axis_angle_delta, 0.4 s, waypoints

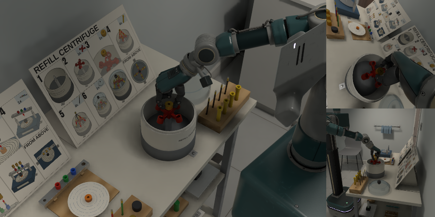R 551 -151 165, -1 0 -100, 59 81 -1, 9, tips 15 30 124, 16 65 125, 6 44 69, -10 41 61, -21 40 55. Base. Camera -114 509 1169, 49 -47 -74, -68 -73 1

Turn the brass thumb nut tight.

position: 0.1 0.0 0.1; rotation: 0.00 -0.01 -1.00 26.2; gripper: 0.0; thumb: 0.2 1.2 -0.3; index: 0.1 -1.1 -0.3; middle: 0.0 0.0 -0.3; ring: 0.0 0.0 -0.3; little: 0.0 0.0 -0.3
base: 0.0 0.0 0.0
